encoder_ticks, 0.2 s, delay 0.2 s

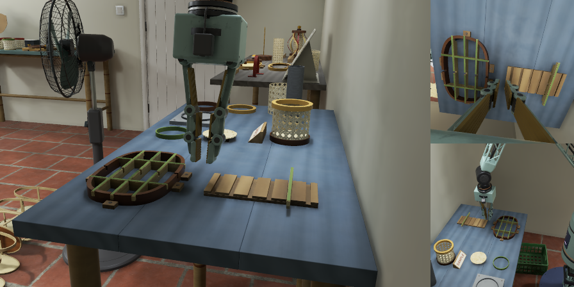R joints -4 40 118 -20 26 -66, 691 0 75, -2 -15 -99, 100 -2 -2, 18. Torso joints 146. Camera 856 -691 310, -19 93 -30, 98 21 2
1998,2498,3390,1815,2340,1297,18,146

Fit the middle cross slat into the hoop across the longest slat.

1941,2573,3218,1688,2493,1440,18,146
